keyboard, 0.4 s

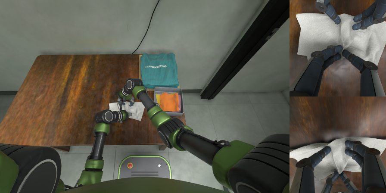R -127 851 428, 1 100 -4, 100 -1 -1, 32, tips 0 -25 145, 12 25 146, -12 24 147. L -142 839 342, -4 90 44, 100 3 3, 0, tips 0 19 144, 12 3 145, -12 2 144. Base. Head 0 60. Camera 868, 0 87 50, 100 0 0

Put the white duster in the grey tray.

R> a5 x12 thumb 0 5 0 index 0 -4 0 middle 0 -6 0
